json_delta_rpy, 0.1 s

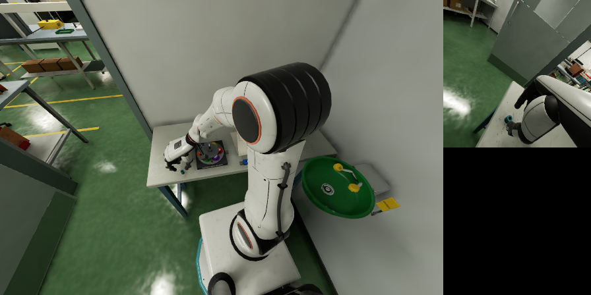R 433 230 54, 1 6 -100, 10 99 6, 21, tips 22 37 177, 22 97 178, 9 61 105, -14 57 94, -30 55 84. Base. Head -16 52. Camera 12 136 717, 58 -17 -79, -28 -96 0

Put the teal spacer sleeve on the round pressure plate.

{"arm": {"position": {"x": 0.3, "y": 0.0, "z": -5.8}}}
